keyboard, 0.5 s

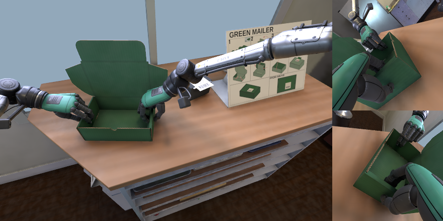R -51 428 366, -7 100 0, -100 -7 1, 11, tips 16 37 123, 24 63 125, 6 63 124, -10 40 61, -21 39 55. L -291 432 362, 40 90 14, -92 40 8, 3, tips 15 -40 122, 23 -58 124, 7 -58 124, -11 -43 56, -22 -42 51. Base. Head 0 42. Camera 476, 0 72 69, 100 0 0

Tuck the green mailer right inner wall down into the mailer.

R> d1 j1 x11 ring 0 1 -3 little 0 0 -3 L> x3
